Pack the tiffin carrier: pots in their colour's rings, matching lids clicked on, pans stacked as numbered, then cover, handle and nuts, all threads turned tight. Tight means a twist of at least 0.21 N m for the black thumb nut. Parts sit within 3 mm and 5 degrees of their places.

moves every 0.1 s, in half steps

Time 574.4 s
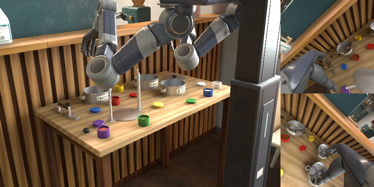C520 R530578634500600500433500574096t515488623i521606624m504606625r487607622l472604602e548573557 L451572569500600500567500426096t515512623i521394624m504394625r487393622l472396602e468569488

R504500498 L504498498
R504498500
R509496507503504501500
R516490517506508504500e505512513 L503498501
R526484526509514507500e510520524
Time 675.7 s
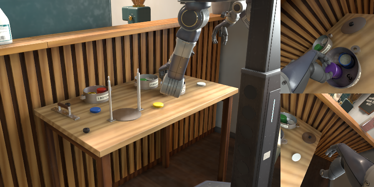C520 R617582685500600500444500583053t515513624i524581625m506581625r490540566l478539559e674588636 L537630643500600500561500421023t515473624i524434625m506434625r490460566l479461560e532603550

L500520496i500499500
L500526496
L499532498
L499534498
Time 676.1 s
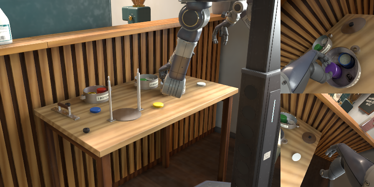C520 R617582685500600500444500583053t515513624i524581625m506581625r490540566l478539559e674588636 L537630643500600501561501421023t515472624i524434625m506433625r490460566l479461560e533603549

hold
L499526498t500501501
L499512498
L499496498e493498503
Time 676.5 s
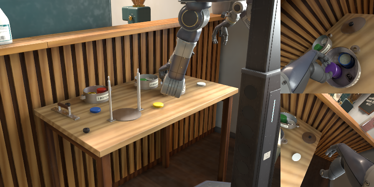C520 R617582685500600500444500583053t515513624i524581625m506581625r490540566l478539559e674589636 L537630643500600500561500421023t515472624i524434625m506433625r490460566l479461560e533603550

L499482498e486494508
L501476497e489494509
L502484495e495498504
Le498500501
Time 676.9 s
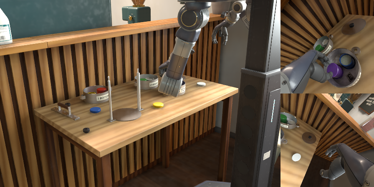C520 R617582685500600500444500583053t515513624i524581625m506581625r490540566l478539559e674588636 L537627643500600500562500421024t515473625i524433625m506433625r490460566l479461560e530602551

hold
hold
L499482498t500507500i500492500m500492500
L499460498t500516500i500484500m500484500
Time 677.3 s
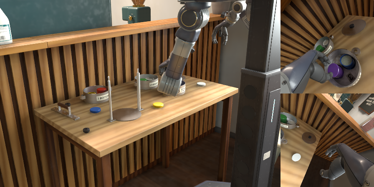C520 R617582685500600500444500583053t515513624i524581625m506581625r490540566l478539559e674588636 L537625643500600500561500421027t515475625i524432625m506432625r490460566l479461560e530602552

L498430496t500519500i500481500m500481500
L499404492
L497388486e451466561
L494392481e454462562
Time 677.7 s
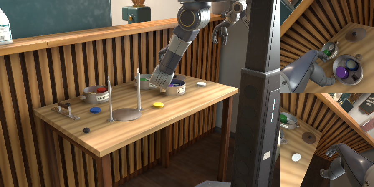C520 R617582685500600500444500583053t515513624i524581625m506581625r490540566l478539559e674588636 L536603641499600500561501421065t515493625i524413626m506413625r490460566l479461560e522597562

L494428479499496498500
L494466481499492498500
L494484485500490500500
L494488485500490500500
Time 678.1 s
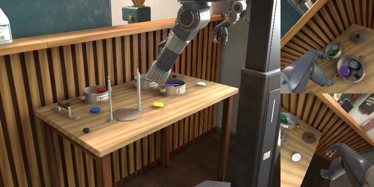C520 R617582685500600500444500583053t515513624i524581625m506581625r490540566l478539559e674588636 L535595638500600500565500424065t515494625i524413625m506413625r490460566l479461560e518594568

L494486485500492500500
L501478493504494498500e472478516
L512468504510496498500e413428531
L503480492504494498500e368374530
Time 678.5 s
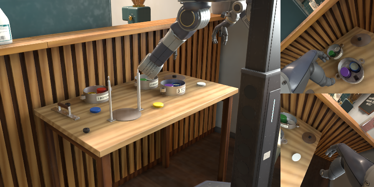C520 R617582685500600500444500583053t515513624i524581625m506581625r490540566l478539559e674588636 L537590637501600504569503428065t515494625i524413625m506413625r490460566l479461560e510586572

L478514457492480501500e379372504
L464542426492462501500e424422473
L465558415497456499500e455462453
L469570413499456498500e471486445
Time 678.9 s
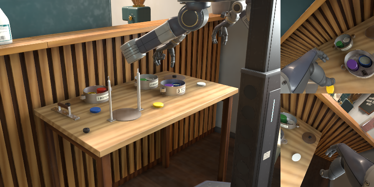C520 R617582685500600500444500583053t515513624i524581625m506581625r490540566l478539559e674588636 L529600622500600500586501449065t515494625i524413625m506413625r490460566l479461560e491568568

L470576415499456498500e485506437
L469578418500456500500e497524430
L469578420500458500500e504528425
L472576421500458500500e508524423
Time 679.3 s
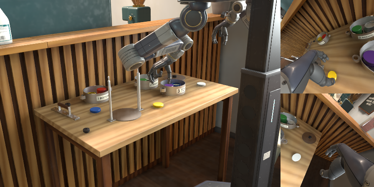C520 R617582685500600500444500583053t515513624i524581625m506581625r490540566l478539559e674588636 L523617604500600501598500480065t515494625i524413625m506413625r490460566l479461560e489571552

L477564432498464501500
L484544450498476501500
L491524471500486500500
L495510489
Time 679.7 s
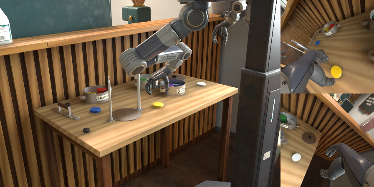C520 R617582685500600500444500583053t515513624i524581625m506581625r490540566l478539559e674588636 L519626595500600501600500496065t515494625i524413625m506413625r490460566l479461560e491574541

hold
hold
hold
hold
L502518499
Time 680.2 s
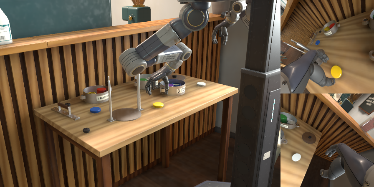C520 R617582685500600500444500583053t515513624i524581625m506581625r490540566l478539559e674588636 L519626595500600501600500496065t515494625i524413625m506413625r490460566l479461560e491574541

L504538498497500499500
L504556498
L502562499500502500500
L501550497
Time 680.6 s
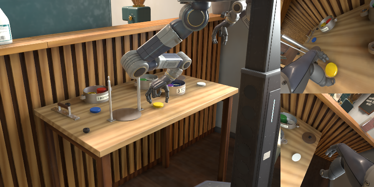C520 R617582685500600500444500583053t515513624i524581625m506581625r490540566l478539559e674588636 L520639595500600499600500495065t515494625i524413625m506413625r490460566l479461560e493576540

L501532497e500502504
L499514498
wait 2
L502500499
Lt500498500i500504500m500504500
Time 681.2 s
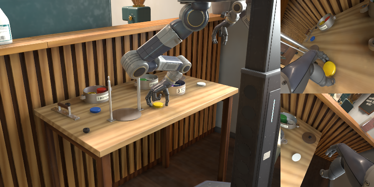C520 R617582685500600500444500583053t515513624i524581625m506581625r490540566l478539559e674588636 L520642595500600499600500495065t515494625i524413625m506413625r490460566l479461560e493576541

Lt500490500i500512500m500512500
Lm500512500
Lt500491500i500510500m500507500
Lt500501500i500501500m500501500
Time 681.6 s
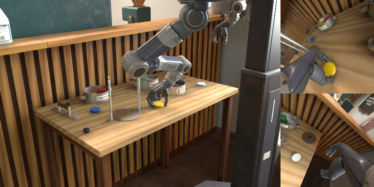C520 R617582685500600500444500583053t515513624i524581625m506581625r490540566l478539559e674588636 L520642595500600499600500495049t515487625i524423626m506423626r490460566l479461560e493576541

Lt500495499i499502499m500502499r500500499l500500499
Lt501489498i499504499m500505498r500500497l500500497
Lt501485498i499506499m500506498l501500497
L499496498r500500497
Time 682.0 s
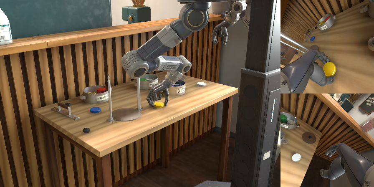C520 R617582685500600500444500583053t515513624i524581625m506581625r490540566l478539559e674588636 L520642595500600499600500495048t515486624i524423625m506423625r490460564l479461557e493576541

L499478498t501485498i499509499m500509498r500500497l501499498
L499456498l500500498
L496422502r500500497l500500498
L489396509t500485498r500500497l500500498e485480506
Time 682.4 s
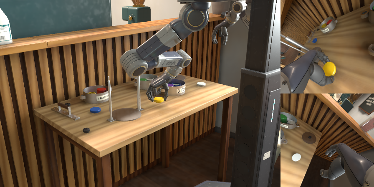C520 R617582685500600500444500583053t515513624i524581625m506581625r490540566l478539559e674588636 L519632595500600500600500495047t515486624i524424625m506424625r490460561l479460555e491575540

L472394527500508500500e477466512
L453410543500518500500r500499497l500499498e471452508
L430448561500526500500e467444494
L414488574500532500500e470442484
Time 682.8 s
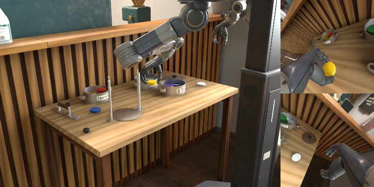C520 R617582685500600500444500583053t515513624i524581625m506581625r490540566l478539559e674588636 L512614603500600499599500486047t515487624i524424625m506424625r491459558l479459553e485565541

L402510572500534500500m500507499r499499499l500499499e477446475
L392516563502534499500e485454467
L385518551503532501500e488460466
L380518538503532501500m500508498r500498499e492464469
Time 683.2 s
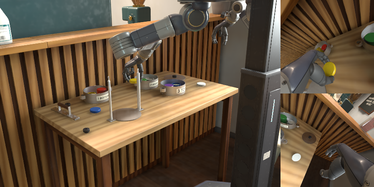C520 R617582685500600500444500583053t515513624i524581625m506581625r490540566l478539559e674588636 L489616618501600499592499462047t515487624i524424625m506424625r490458556l478458552e481555536

L377520526503536501500e494466470
L376522518502540499500e495468476
L373522506500540500500e495468483
L374520497503538501500e494470496
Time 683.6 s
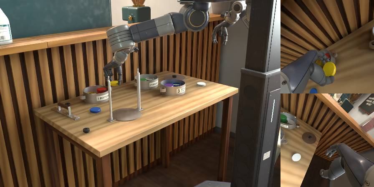C520 R617582685500600500444500583053t515513624i524581625m506581625r490540566l478539559e674588636 L459621624501600498576498435047t515487624i524424625m506424625r490457556l478458551e480547531

L385516493503532501500
L396514488503528501500
L413512488501522502500
L435508490501516502500
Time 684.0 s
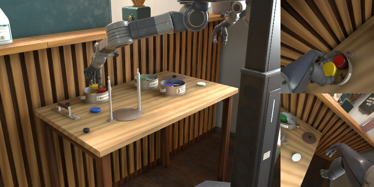C520 R616582685500600500444500583053t515513624i524581625m506581625r490540566l478539559e674588636 L436624622501600499560499420047t515487624i524424625m506424625r490457556l478458551e479545534

L464506491501512502500
L486502493
hold
hold
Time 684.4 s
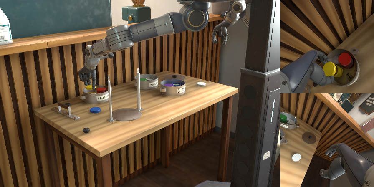C520 R616582685500600500444500583053t515513624i524581625m506581625r490540566l478539559e674588636 L431625622500600500556499417047t515487624i524424625m506424625r490457556l478458551e480548534

hold
L502500499
L502502499
L499514503
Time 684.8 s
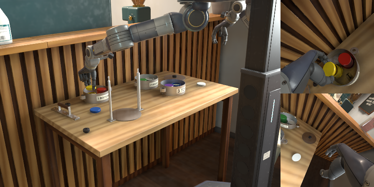C520 R616582685500600500444500583053t515513624i524581625m506581625r490540566l478539559e674588636 L431625622500600499556499417047t515487624i524424625m506424625r490457556l478458551e480548534

L497526503
L499528503
L500524500e503512512
L501518497e501508508
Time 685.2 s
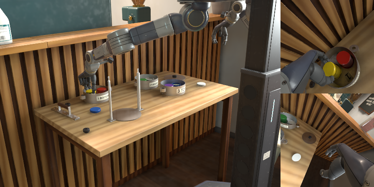C520 R616582685500600500444500583053t515513624i524581625m506581625r490540566l478539559e674588636 L430632622500600499556499417047t515487624i524424625m506424625r490457556l478458551e480552537

L501516497e504510505
Le502506506
L502502499
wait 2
L502498499
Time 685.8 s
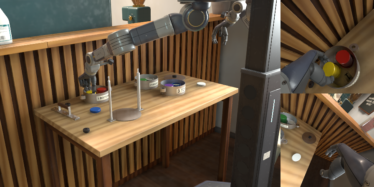C520 R617582685500600500444500583053t515513624i524581625m506581625r490540566l478539559e674588636 L430633622500600500556500417047t515487624i524425625m506424625r490457556l478458551e481553538

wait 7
Lt500489499i500505499m500505499
Lt500497500i500501500m500502500
Lt500501500i500499500m500499500
Lt500502500i500498500m500498500
Lt500502500i500498500m500497500
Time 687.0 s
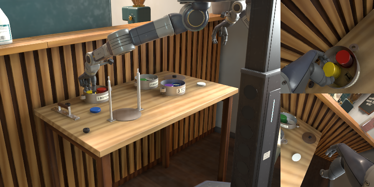C520 R617582685500600500444500583053t515513624i524581625m506581625r490540566l478539559e674588636 L430633622500600499556499417051t515489624i524423625m506422625r490457556l478458551e480552538

Lm500498500
L502496499
L502490499t500498500i500497500m500498500r500502504l500501501
L501484497r500501503l501503503
L503480497r500502507l501502505
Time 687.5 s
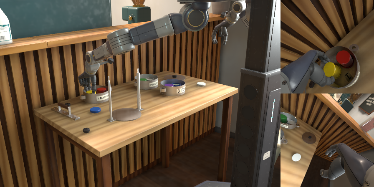C520 R616582685500600500444500583053t515513624i524581625m506581625r490540566l478539559e674588636 L430632622500600499556499417054t515489624i524420625m506420625r490458558l478459552e480552537

L503482497r500500504l500501503
L503488497r500500504l500500502
Lt500499500r500500502l500500502
Lr500500502
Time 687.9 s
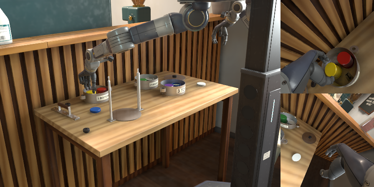C520 R616582685500600500444500583053t515513624i524581625m506581625r490540566l478539559e674588636 L431629622500600500556500417053t515488624i524419625m506419625r490459564l478461557e480550536

Lr500500502
Lr500501501l501500502
Lr500501501
Lr500501501
Ll500500501
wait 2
Lt500495500i500505500m500505500
Lt500488500i500512500m500512500
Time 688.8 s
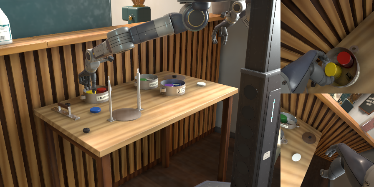C520 R616582685500600500444500583053t515513624i524581625m506581625r490540566l478539559e674588636 L430629622500600499556499417053t515487624i524419625m506419625r490460566l479461560e480550536

Lt500488500i500512500m500512500
Lt500490500i500505500m500505500
Lt500497500i500504500m500504500
Lt500501500i500501500m500501500
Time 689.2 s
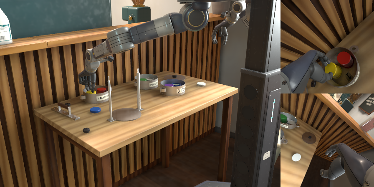C520 R616582685500600500444500583053t515513624i524581625m506581625r490540566l478539559e674588636 L431629622500600499556499417027t515474625i524432625m506432626r490460566l479461560e480550536

Lt500497499i499504499m500504499r500500499l500500499
Lt500499500i500501500m500501500r499500500l501500500
Lt501494499i499503500m500503499r500500499l500500499
L504504498t501490498i499504500m500504499r500500497l500500498
L504512498t500501500i500499500m500501500r500500501l500500501
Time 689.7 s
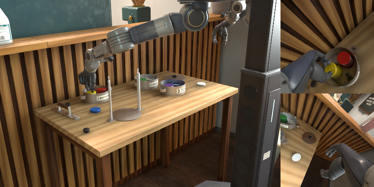C520 R616582685500600500444500583053t515513624i524581625m506581625r490540566l478539559e674588636 L431629622500600500556500417018t516469623i523435625m506435624r490460565l479461559e480550536

L502516499t499504501i501498500m500498501l500500501
L504524498500500500500r500500502
L503530497t499507502i501496501
L503534497m500497501
